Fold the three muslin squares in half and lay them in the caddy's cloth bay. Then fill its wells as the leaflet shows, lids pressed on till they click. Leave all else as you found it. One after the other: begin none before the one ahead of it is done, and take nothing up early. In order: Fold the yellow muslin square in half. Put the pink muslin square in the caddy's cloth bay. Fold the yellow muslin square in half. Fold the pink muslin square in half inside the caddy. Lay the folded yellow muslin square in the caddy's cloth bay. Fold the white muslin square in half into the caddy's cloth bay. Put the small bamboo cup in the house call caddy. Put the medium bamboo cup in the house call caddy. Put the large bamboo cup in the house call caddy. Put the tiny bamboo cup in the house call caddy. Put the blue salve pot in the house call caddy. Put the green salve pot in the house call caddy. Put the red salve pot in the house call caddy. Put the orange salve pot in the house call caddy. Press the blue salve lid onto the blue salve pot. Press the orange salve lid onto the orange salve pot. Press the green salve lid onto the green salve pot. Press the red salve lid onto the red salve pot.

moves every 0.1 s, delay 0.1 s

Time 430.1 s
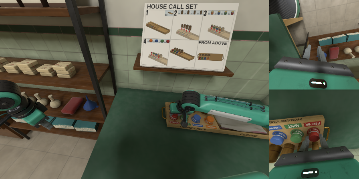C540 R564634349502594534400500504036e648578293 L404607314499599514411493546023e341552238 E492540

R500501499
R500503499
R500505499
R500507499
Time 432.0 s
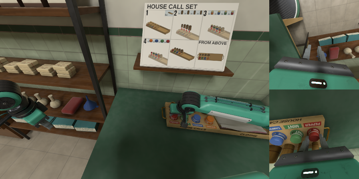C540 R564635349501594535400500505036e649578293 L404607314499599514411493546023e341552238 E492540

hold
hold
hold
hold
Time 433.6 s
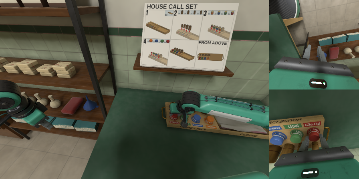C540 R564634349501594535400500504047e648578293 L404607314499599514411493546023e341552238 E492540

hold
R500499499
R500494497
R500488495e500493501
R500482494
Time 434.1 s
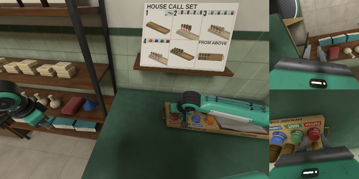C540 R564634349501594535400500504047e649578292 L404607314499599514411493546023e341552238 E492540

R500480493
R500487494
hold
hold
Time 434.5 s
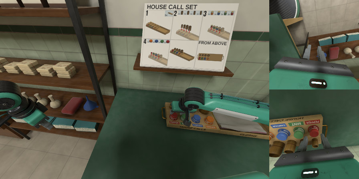C540 R564627347501594535400500504047e649575292 L404607314499599514411493546023e341552238 E492540

hold
R511491494499500500510 L500499499500499500518
R522484488498501500520 L500499499500499500536
R528480484498502500500 L501499498500500500500
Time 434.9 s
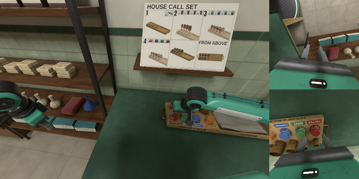C540 R567625345501594534400500505065e651574290 L404607314499599514411493545042e341552238 E492540

R528481484498502500510 L501499498500500500524
R528480485498501500500
R528482486497501500506 L500499500500500500506
R532485483498502500500
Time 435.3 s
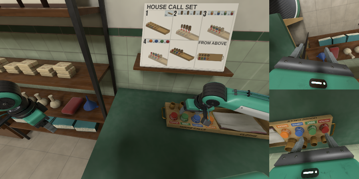C540 R578617339502595531400500507083e657567277 L404607314499599514411493545083e341552238 E492540

R537489481498502500507 L500499499500500500507
R541491480
R542491480499502500507 L500499499500500500506
R541491480498502500500e504483448 L500500499
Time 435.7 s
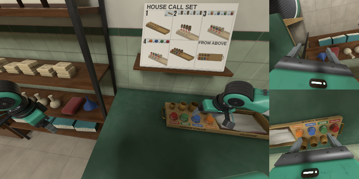C540 R594613332502596528400500509097e662559258 L404607314499599514411493545096e341552238 E492540

R540491480498501500506e500485450 L500500499500500500507
R540491481499501500500e497486451
R541492480499502500507e494486454 L500499499501500500506
R540492480498502500500e493488458
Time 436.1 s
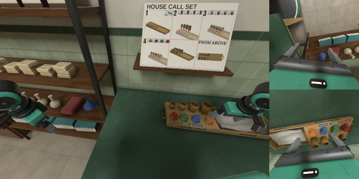C540 R611609324502596526401499511110e663551235 L404607314499599514411493545109e341552239 E492540

R538491481e492490461 L500500499500500500500
R524494488
hold
hold
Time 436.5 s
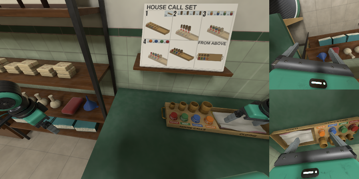C540 R624607318502597525401499512110e660547220 L404607314499599514411493545109e341552239 E492540

hold
hold
R500499498
hold
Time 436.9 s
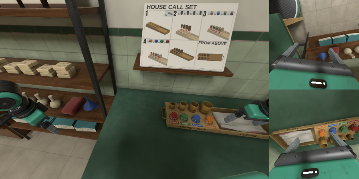C540 R624607318503597525401500512110e660547219 L404607314499599514411493545109e341552239 E492540

hold
hold
hold
hold
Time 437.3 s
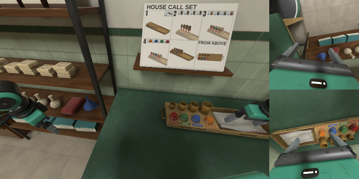C540 R624607318503597525401500512110e660547219 L404607314499599514411493545109e341552239 E492540

hold
hold
hold
hold
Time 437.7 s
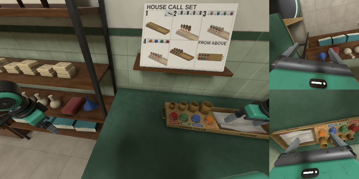C540 R624607318503597525401500512110e660547219 L404607314499599514411493545109e341552239 E492540

done
